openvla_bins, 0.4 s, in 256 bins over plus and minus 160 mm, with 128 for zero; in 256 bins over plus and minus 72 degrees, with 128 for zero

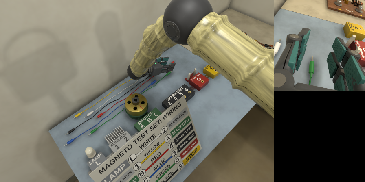R 175 -150 1038, 78 -23 59, 57 64 -52, 44. Camera 1626, -7 -59 -81

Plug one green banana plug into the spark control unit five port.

128 128 129 128 128 128 100
